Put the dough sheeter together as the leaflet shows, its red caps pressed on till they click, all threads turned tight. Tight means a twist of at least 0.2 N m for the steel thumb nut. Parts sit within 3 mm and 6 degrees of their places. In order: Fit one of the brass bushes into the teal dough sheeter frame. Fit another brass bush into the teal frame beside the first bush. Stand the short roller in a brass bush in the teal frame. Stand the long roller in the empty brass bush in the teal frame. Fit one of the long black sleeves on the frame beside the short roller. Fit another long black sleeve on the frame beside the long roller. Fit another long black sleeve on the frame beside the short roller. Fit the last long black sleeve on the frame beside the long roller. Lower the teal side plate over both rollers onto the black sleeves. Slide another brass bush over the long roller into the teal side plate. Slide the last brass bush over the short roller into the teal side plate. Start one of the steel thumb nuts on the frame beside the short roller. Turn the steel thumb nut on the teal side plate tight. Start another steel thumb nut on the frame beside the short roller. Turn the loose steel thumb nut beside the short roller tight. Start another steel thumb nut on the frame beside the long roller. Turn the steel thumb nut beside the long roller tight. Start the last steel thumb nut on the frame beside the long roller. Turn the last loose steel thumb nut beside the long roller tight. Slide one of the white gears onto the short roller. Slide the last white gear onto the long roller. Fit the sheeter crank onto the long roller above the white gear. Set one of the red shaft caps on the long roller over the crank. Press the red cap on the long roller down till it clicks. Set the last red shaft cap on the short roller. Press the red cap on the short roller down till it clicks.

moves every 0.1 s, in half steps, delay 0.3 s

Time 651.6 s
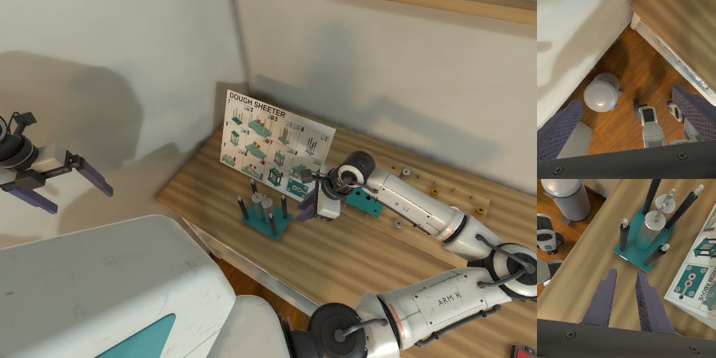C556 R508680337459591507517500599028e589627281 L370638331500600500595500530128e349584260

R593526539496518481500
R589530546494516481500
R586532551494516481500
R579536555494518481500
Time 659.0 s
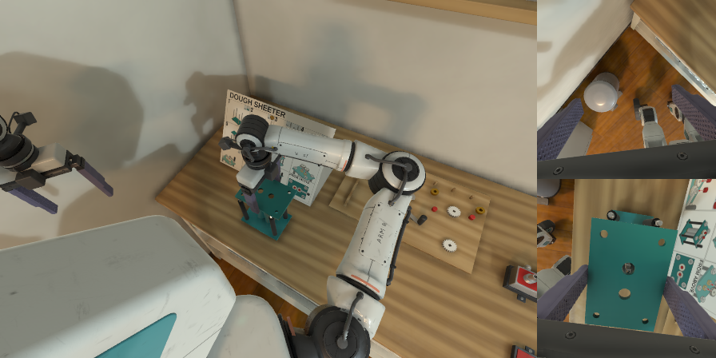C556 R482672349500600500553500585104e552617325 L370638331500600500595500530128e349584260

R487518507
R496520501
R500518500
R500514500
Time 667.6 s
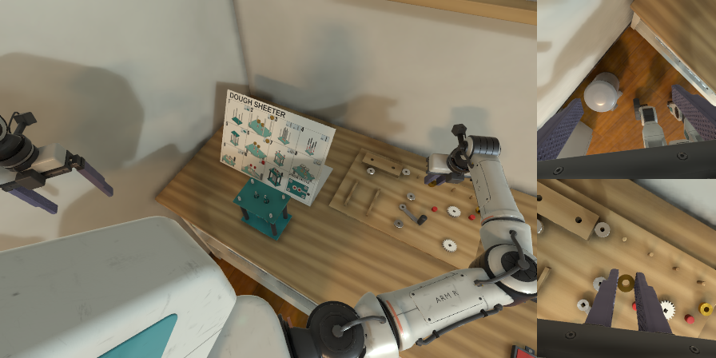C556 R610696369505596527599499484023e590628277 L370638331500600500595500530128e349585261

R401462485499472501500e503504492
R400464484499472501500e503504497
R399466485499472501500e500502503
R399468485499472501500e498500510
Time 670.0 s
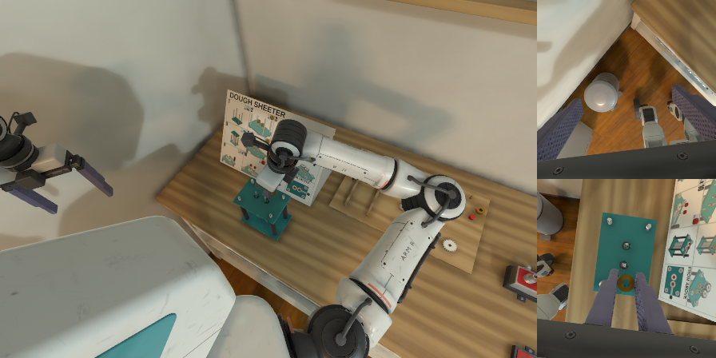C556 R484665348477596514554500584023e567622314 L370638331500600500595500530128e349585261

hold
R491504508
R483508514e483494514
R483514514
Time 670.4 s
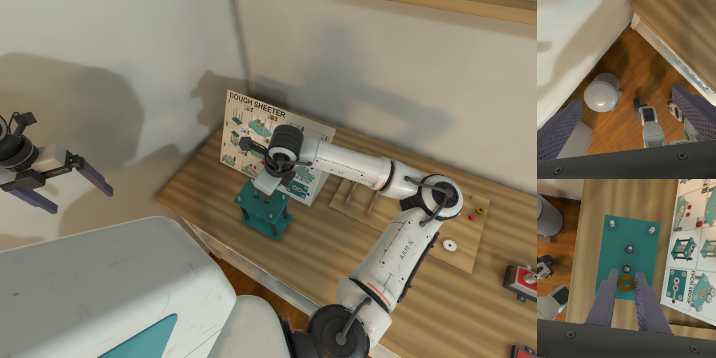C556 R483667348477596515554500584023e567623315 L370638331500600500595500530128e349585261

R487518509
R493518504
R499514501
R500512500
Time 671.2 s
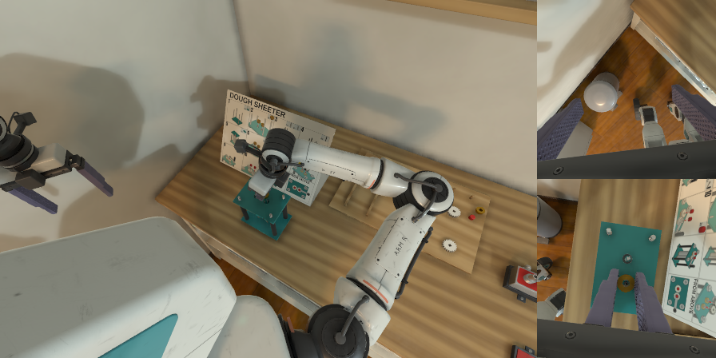C556 R479673351477596515554500584023e564624317 L370638331500600500595500530128e349585261

R501514499
R501512499
R500510500
R500510500
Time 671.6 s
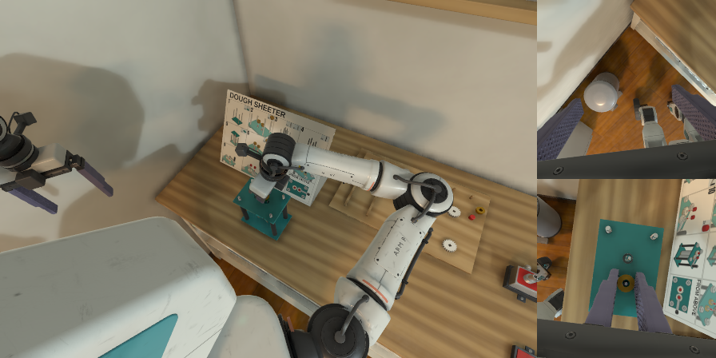C556 R479676351477596515554500584023e565625317 L370638331500600500595500530128e349585261

R500510500
R500510500
R500508500
hold
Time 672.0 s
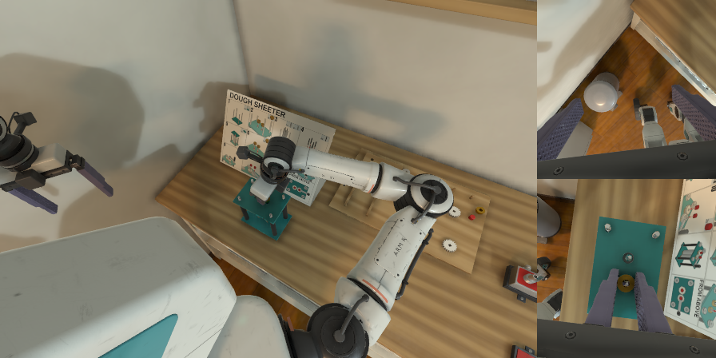C556 R479679351477596515554500584023e565626317 L370638331500600500595500530128e349585261

hold
hold
R500504500
R500508500
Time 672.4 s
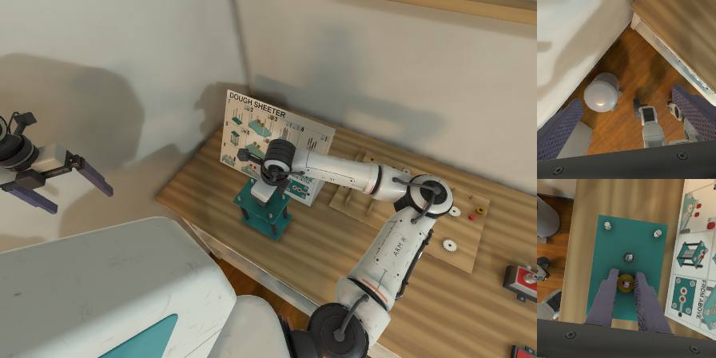C556 R479680351477596515554500584023e565627316 L370638331500600500595500530128e349585261

hold
R500502500
hold
hold
R500500500500500500517
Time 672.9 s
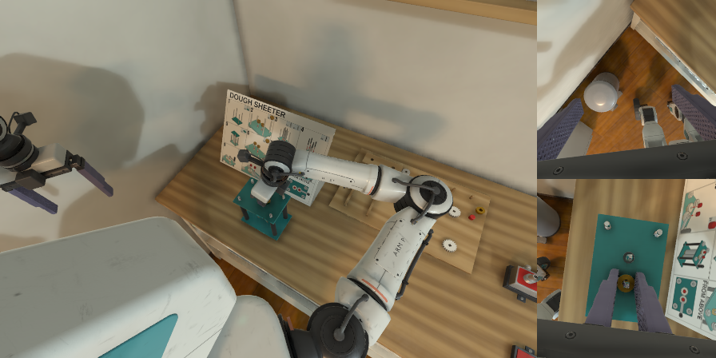C556 R479681351477596515554500584023e565627316 L370638331500600500595500530128e349585261

hold
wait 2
R500498500
R501486499
R506474497
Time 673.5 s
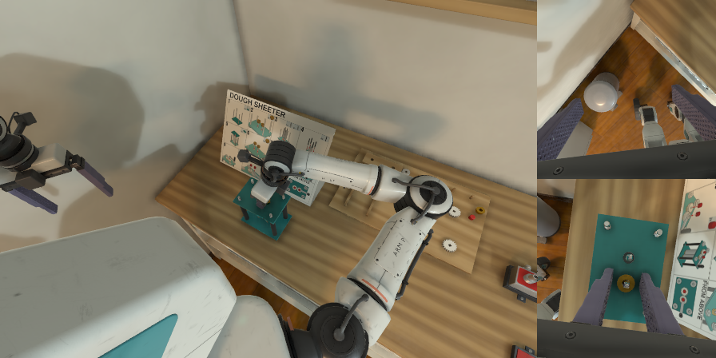C556 R479682351477596515554500584040e565627316 L370638331500600500595500530128e349585261

R524468491500504500500
R547466486500508500500
R574472480501514501500
R594482478501522501500
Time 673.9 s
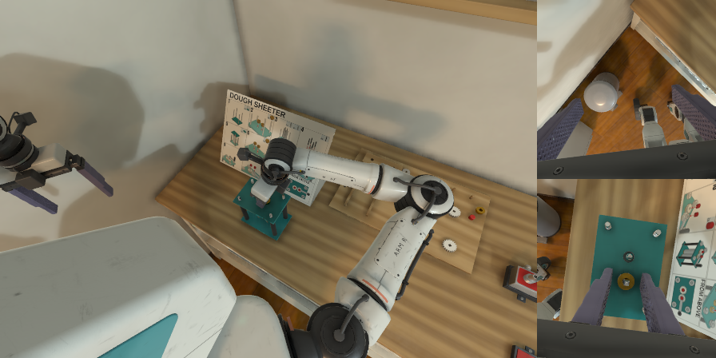C556 R480678350477596515554500584040e567626315 L370638331500600500595500530128e349585261

R604490477501530501500
R604496480501532501500
R604500482499532501500
R605504484500534500500
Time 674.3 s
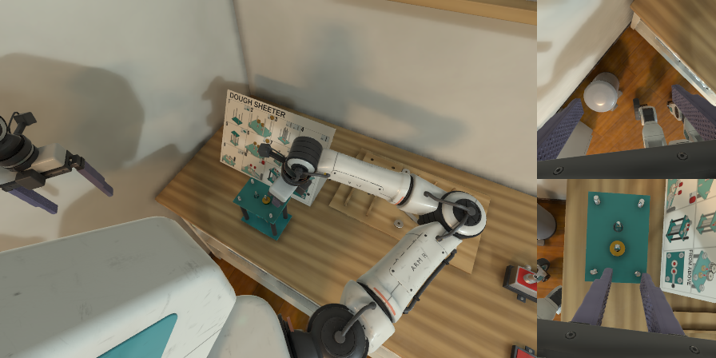C556 R495673346478596518563500578040e577626304 L370638331500600500595500530128e349585261

R607506488503534500500
R608508490501534501500
R608510490500534500500e515512410 Le499500501
R608510493501532499500e507514420
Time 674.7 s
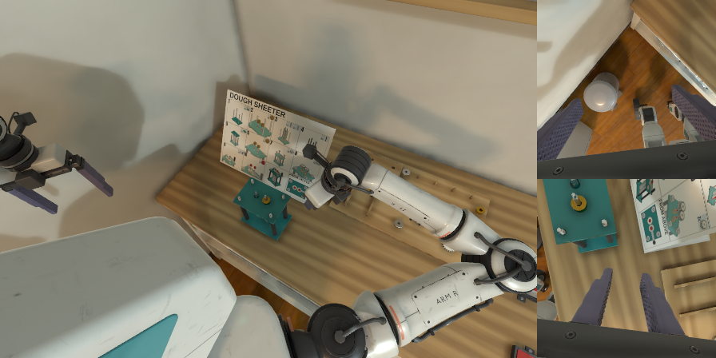C556 R519672342482595525581500559040e589627281 L370638331500600500595500530128e349585261

R606512497503532500500e501510425
R608514495501534499500e500506432
R608514498501534499500e496504446
R608516501501534499500e496504455
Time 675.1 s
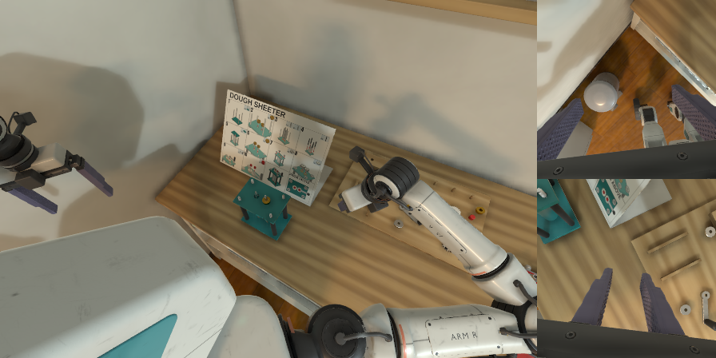C556 R546675340489594531594500534040e593630256 L370638331500600500595500530128e349585261

R609518502503534500500e494502464
R609518502503534500500e495502472
R607518507503534497500e498498483
R607522507503534497500e497500491
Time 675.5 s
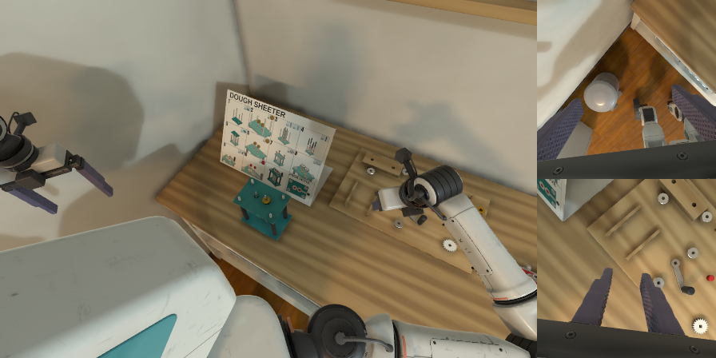C556 R567678340496594534599500511040e592630247 L370638331500600500595500530128e349585261

R607522510503534497500
R606524511503534497500
R604526512503534497500e504500519
R603526514503534497500e503506524
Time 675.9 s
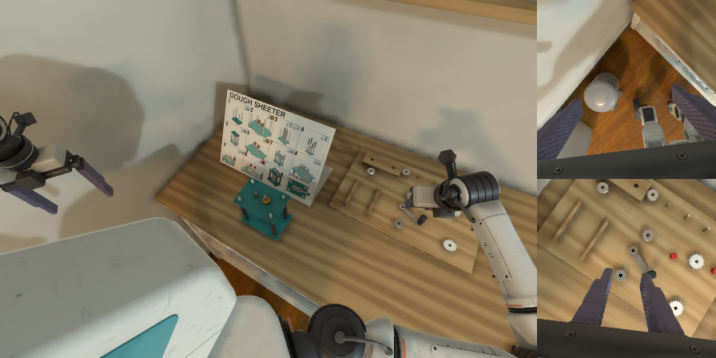C556 R595683341506593535598501481040e591630243 L370638331500600500595500530128e349584261

R603528516503534497500e504504534
R604530518503532497500e504500540
R600536519503532497500e504500548
R597538522503534497500e504498560
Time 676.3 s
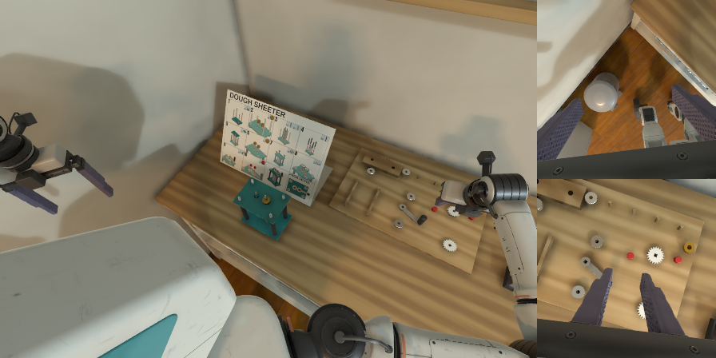C556 R615688343515593534591500459040e592631246 L370638331500600500595500530128e349585261

R594544525503530497500e499498566
R587550526503526497500e495504573
R567552522503518497500
R545548516500510497500
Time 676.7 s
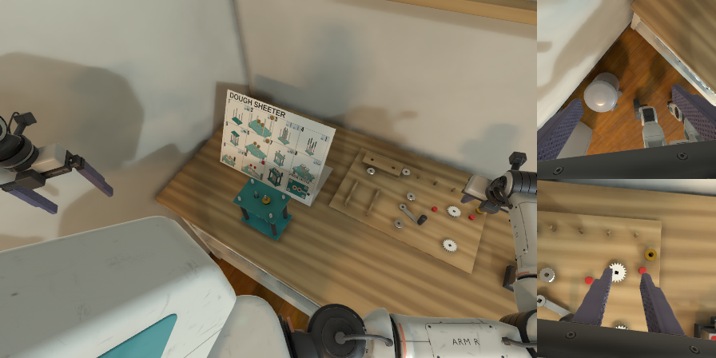C556 R641697348525592530576500435040e592630261 L370638331500600500595500530128e349585261

R524538511500504497500
R507526507501502499500
R501514501
hold
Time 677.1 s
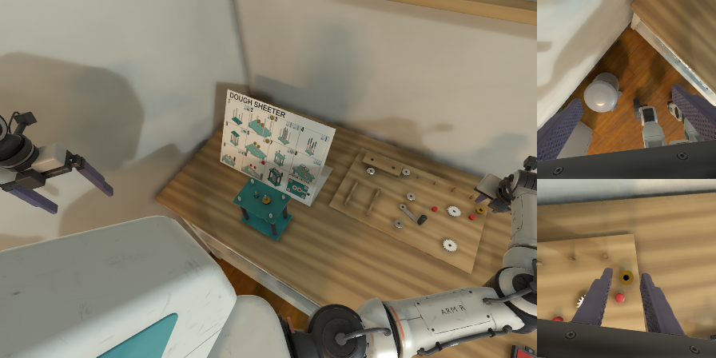C556 R653707351529592527568500427040e591631272 L370638331500600500595500530128e349585261

hold
hold
R499510501
R500520503
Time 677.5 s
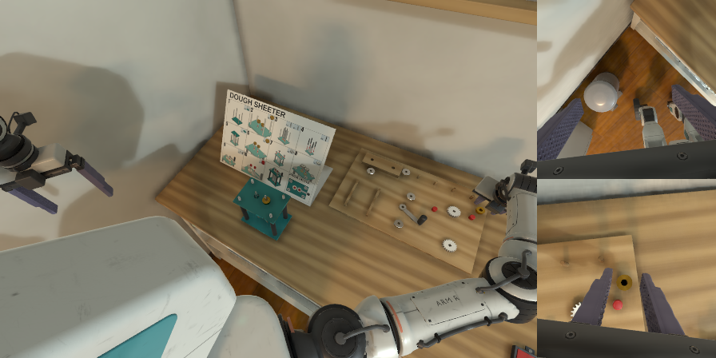C556 R655711352530591528568500426040e591631275 L370638331500600500595500530128e349585261

R500522503
R500518500
R500514500
R500510500
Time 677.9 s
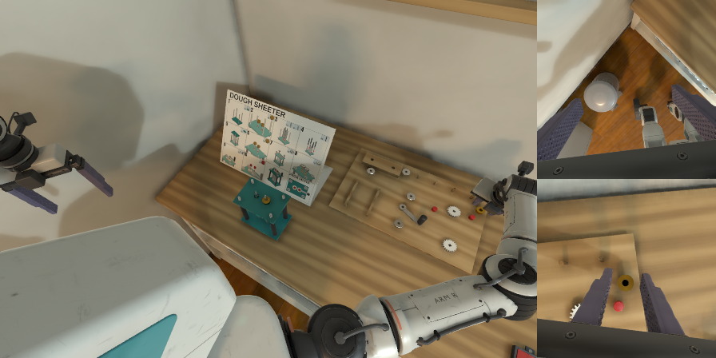C556 R654713352530591528568500426040e590631276 L370638331500600500595500530128e349585261

hold
hold
hold
R500500500500500500460
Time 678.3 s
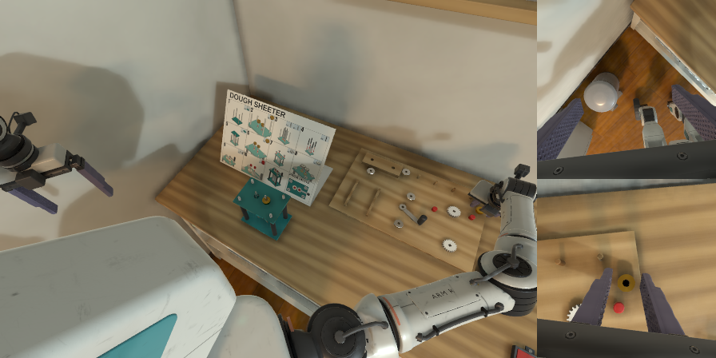C556 R654716352530591528568500426040e590631278 L370638331500600500595500530128e349585261

hold
hold
hold
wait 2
R500492500
